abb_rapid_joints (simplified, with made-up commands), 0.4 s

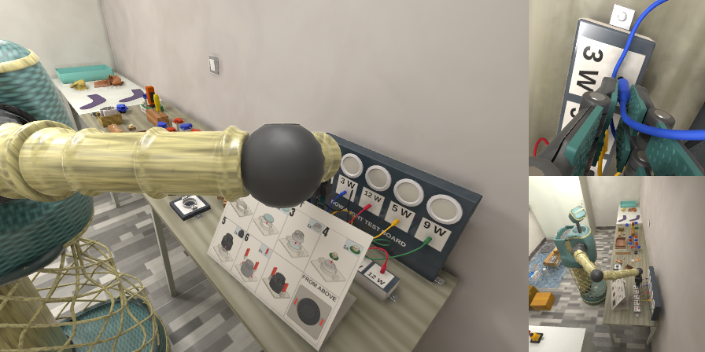R joints 105 51 55 95 -86 -70 -54, 783 -371 87, 1 -8 -100, 100 9 0, 11. Torso joints 681. Base. Camera 203 -853 685, 51 68 -53, 81 -58 4
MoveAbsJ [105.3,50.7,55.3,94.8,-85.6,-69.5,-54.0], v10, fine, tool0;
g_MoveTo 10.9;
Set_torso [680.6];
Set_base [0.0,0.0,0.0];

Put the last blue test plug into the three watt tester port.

MoveAbsJ [104.0,50.6,55.8,94.4,-86.5,-69.3,-53.6], v30, fine, tool0;
g_MoveTo 0.1;
